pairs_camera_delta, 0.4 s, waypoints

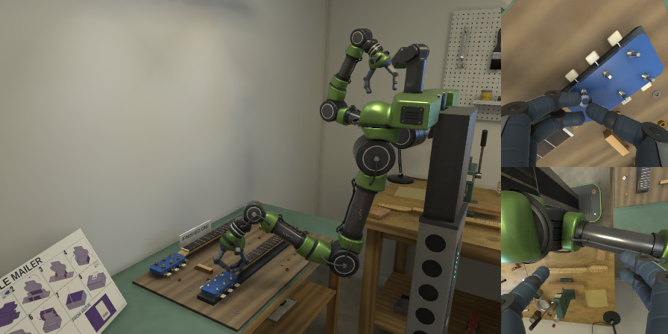R 555 -334 1670, 11 98 14, -82 1 58, 90, tips 0 -54 146, 12 53 147, -12 53 147. L -70 371 1405, -6 97 25, -98 -1 -19, 2, tips 0 10 130, 12 -12 132, -12 -6 130. Base. Camera 1672, 1 -96 -27

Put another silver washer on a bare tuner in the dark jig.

R: position x=+0 y=+0 z=+0 rotation rx=-0.1 ry=+0.0 rz=+0.0 grip=+1 thumb thumb_x=+0 thumb_y=+0 thumb_z=+0 index index_x=+0 index_y=+0 index_z=+0 middle middle_x=+0 middle_y=+0 middle_z=+0 | L: position x=+0 y=+6 z=+2 rotation rx=+0.4 ry=-0.5 rz=+0.1 grip=-2 thumb thumb_x=+0 thumb_y=-4 thumb_z=-2 index index_x=+0 index_y=+5 index_z=-3 middle middle_x=+0 middle_y=+0 middle_z=+0 | base forward=+0 left=+0 turn_left=+0.0
